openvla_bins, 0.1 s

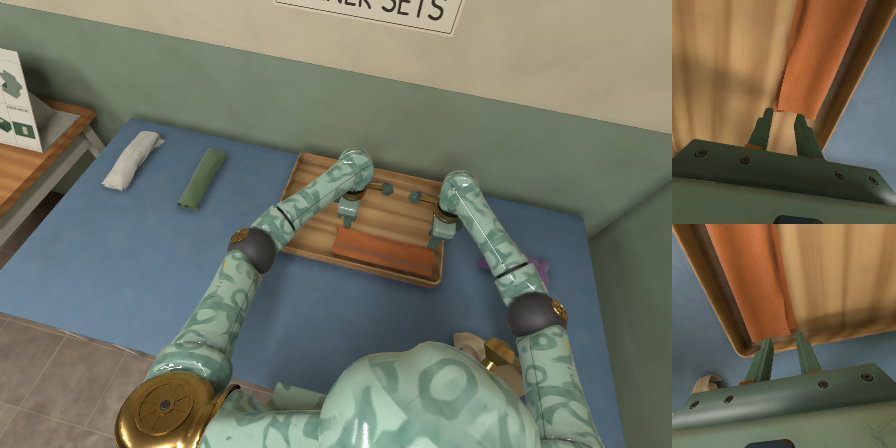R 261 39 910, -4 54 84, 23 -82 53, 31. L 36 -19 929, -4 51 86, -24 83 -50, 31. Base. Camera 874, 5 -53 -85

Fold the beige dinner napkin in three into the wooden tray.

128 128 125 128 128 128 72 128 128 125 128 128 128 71 128 128 128
